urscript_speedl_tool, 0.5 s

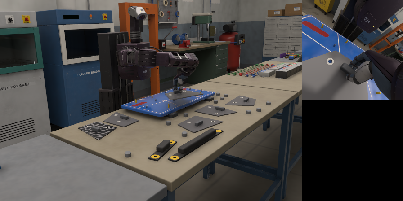R 141 369 1555, 0 100 0, -53 0 85, 13, tips 12 25 104, 20 51 105, 5 51 105, -8 35 47, -18 35 43. Base. Camera 468, -1 26 97, 100 3 0

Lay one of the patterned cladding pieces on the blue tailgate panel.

speedl(in_tool([-0.070, 0.079, 0.018, 0.00, 0.00, -0.54]), a=5)
rq_move(255)
set_thumb([0.000, 0.002, -0.002])
set_index([0.000, 0.000, 0.000])
set_middle([0.000, 0.000, 0.000])
set_ring([0.000, 0.000, 0.000])
set_little([0.000, 0.000, 0.000])
set_base([0.000, 0.000, 0.000])
